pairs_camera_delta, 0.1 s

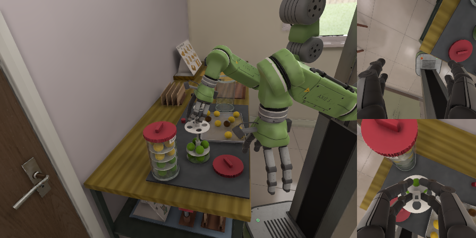R 62 -6 827, -34 84 43, -15 -50 85, 10, tips 18 -13 147, 18 13 147, -18 14 147, -18 -15 147. L 225 124 529, 8 86 50, -13 -48 87, 126, tips 18 74 147, 18 -74 147, -18 -74 147, -18 74 147. Base. Camera 632, -8 -86 -50

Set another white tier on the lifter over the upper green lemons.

R: position x=+1 y=+5 z=+2 rotation rx=+0.0 ry=+0.0 rz=+0.1 grip=+1 thumb thumb_x=+0 thumb_y=+0 thumb_z=+0 index index_x=+0 index_y=+0 index_z=+0 middle middle_x=+0 middle_y=-11 middle_z=-4 ring ring_x=+0 ring_y=+12 ring_z=-4 | L: position x=+0 y=+0 z=+0 rotation rx=+0.0 ry=+0.0 rz=+0.1 | base forward=+0 left=+0 turn_left=+0.0
